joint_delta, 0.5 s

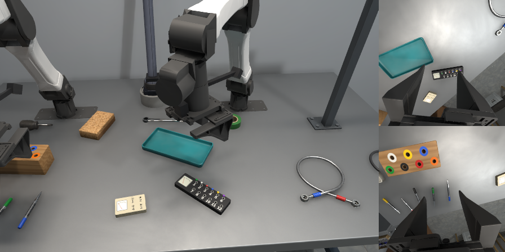R joints -1 26 71 84 86 3, 399 -295 128, -2 6 -100, 7 100 6, 75. L joints 32 21 78 83 97 -29, 352 165 133, 4 12 -99, 87 48 9, 75. Camera 868 60 548, -79 6 -61, 8 100 0

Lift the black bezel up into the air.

L550534490483527349500
